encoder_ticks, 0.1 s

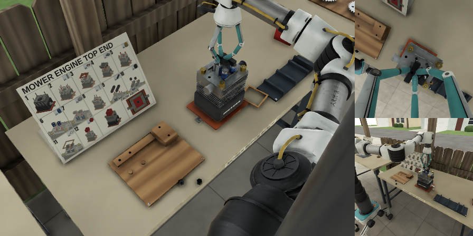R joints 59 85 -48 90 88 -100 102, 445 -656 259, -1 2 -100, -13 -99 -2, 13, tips 0 -17 199, 7 8 197, -8 8 197. Torso joints 401. Base. Camera 8 103 1024, 40 -48 -79, -77 -64 0
2722,3012,1497,3076,3052,910,3210,13,0,-17,199,7,8,197,-8,8,197,401,0,0,2048

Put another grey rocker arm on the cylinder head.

2717,3013,1494,3077,3052,917,3209,0,0,-9,197,3,2,195,-4,3,195,401,0,0,2048
